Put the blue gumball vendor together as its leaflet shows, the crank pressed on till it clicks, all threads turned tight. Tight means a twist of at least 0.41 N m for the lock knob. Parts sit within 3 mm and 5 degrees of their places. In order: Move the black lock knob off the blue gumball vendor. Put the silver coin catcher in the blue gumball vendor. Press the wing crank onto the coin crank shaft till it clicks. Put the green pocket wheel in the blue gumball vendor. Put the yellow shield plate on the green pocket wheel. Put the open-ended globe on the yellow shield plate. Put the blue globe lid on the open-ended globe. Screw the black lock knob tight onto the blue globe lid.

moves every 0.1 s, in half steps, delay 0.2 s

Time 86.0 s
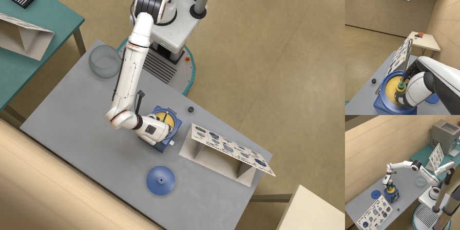C572 R531823338526590536583499445028t522533676i521600678m510563592r486560582l469558574e508717416

R499494501m499500508l501497505
R494472494m500500503r500499507l501498504
R487444488m500501503r500500503
R473428479499504499500r500500502l501500502
R456426477501512496500l500501502
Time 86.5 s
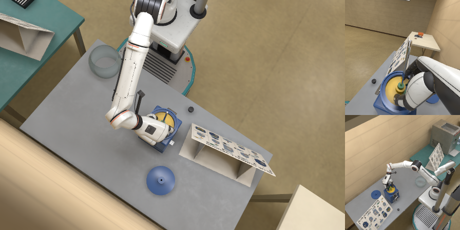C572 R531819337526590536583499445033t521529676i521604678m509561603r486557592l470554581e508716417

R429430487503526491500
R404434505503540489500l500501502
R396442536501548487500
R402450564501550487500
R417462590501548487500
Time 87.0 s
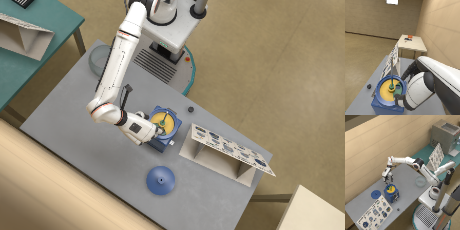C572 R511799335541587528564494424033t521528676i521604678m509562605r486557594l470555584e500709427

R427474602503544489500
R437484612504540490500
R443492620504536490500
R450500621503534491500
R455508620503532491500
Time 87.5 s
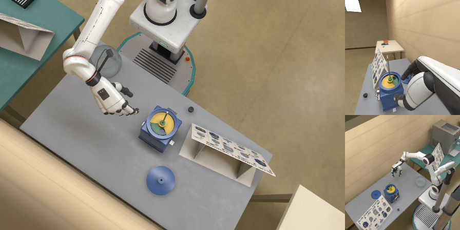C572 R492792361559581507526489404033t521528676i521604678m509562605r486557594l470555585e500693453

R457514620505530491500
R459520621505528491500
R460526620505528491500
R460532617503528491500
R457538617503528491500
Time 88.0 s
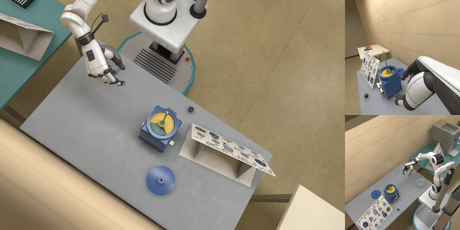C572 R480796392564575487494489401033t521528676i521604678m509562605r486557594l470555585e504687471

R457544614505528491500
R456550607505526491500
R454556603504526493500
R451564600505528491500
R448570595505528491500
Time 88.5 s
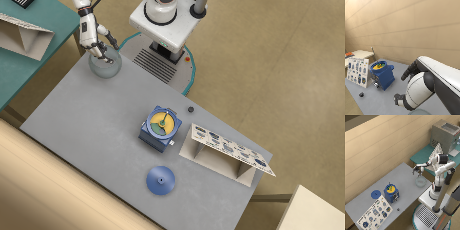C572 R468808421564570468464491407033t521528676i521604678m509562605r486557594l470555585e497688481

R445576583504526493500
R442584578506526494500
R442586564506526494500
R440588554506526494500
R449576539504522496500
